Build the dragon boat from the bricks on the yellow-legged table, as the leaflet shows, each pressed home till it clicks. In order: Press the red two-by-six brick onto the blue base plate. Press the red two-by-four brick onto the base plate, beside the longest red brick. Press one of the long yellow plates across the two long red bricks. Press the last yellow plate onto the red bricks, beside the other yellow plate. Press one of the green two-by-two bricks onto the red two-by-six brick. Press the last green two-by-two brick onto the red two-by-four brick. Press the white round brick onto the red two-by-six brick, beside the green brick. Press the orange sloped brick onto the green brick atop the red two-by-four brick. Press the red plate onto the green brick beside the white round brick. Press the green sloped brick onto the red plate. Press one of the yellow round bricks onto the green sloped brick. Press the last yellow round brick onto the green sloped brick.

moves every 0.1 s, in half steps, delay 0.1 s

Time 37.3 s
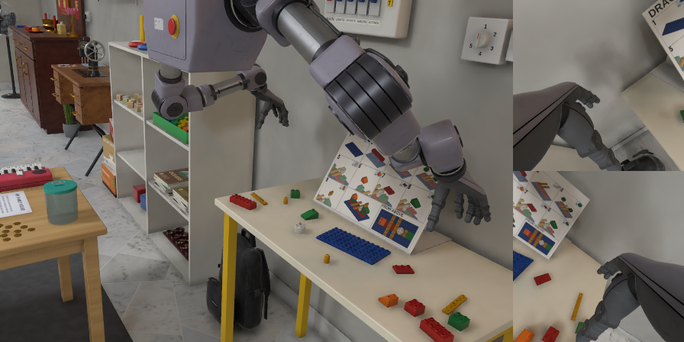C521 R609615478500600500584500554096t515488623i526605624m505606625r484606622l460602603e539536406 L519615670500600500416500446096t515512623i526395624m505394625r484394622l460398603e435585611

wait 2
Rr501490501l500498501
Rr504458494l505476507
Rr505437467l511447495
Rr504449447l512439467
Rr501477457l507461453
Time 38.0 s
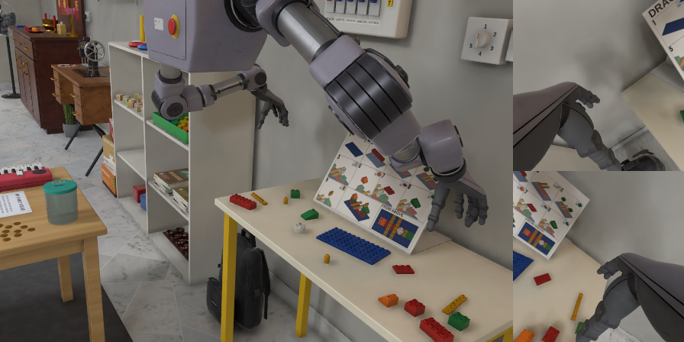C521 R609615478500600500584500554096t515488623i526605624m505606625r486578620l463588609e539536406 L519615670500600500416500446096t515512623i526395624m505394625r484394622l460398603e435585611

Rr500496479l502489465
Rr500499493l499502485
Rr500500495l500501494
B499503503
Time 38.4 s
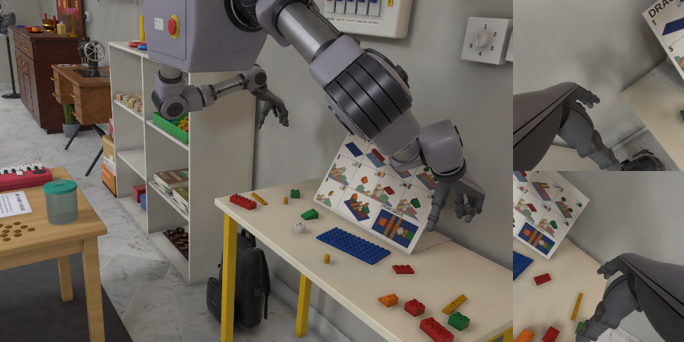C521 R609615478500600500584500554096t515488623i526605624m505606625r489539570l473537563e539536406 L519615670500600500416500446096t515512623i526395624m505394625r484394622l460398603e435585611

B496510510
Rr500500499 B493520520
B488530531
B484539541
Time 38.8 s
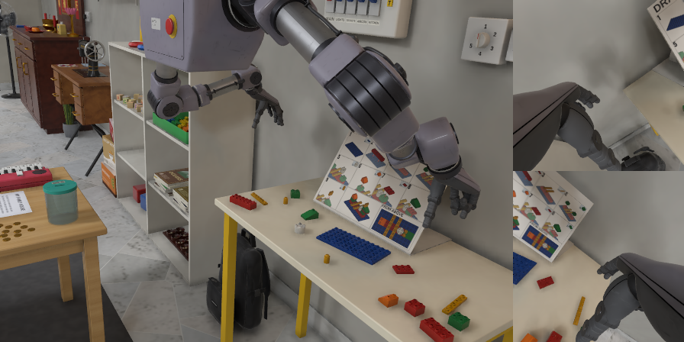C521 R607614484500600500582500557096t515488623i526605624m505606625r489540567l473537560e539536411 L512615673500600500418500443096t515512623i526395624m505394625r484394622l460398603e429585612

B481547549
B479554555
B476558560
B474561564
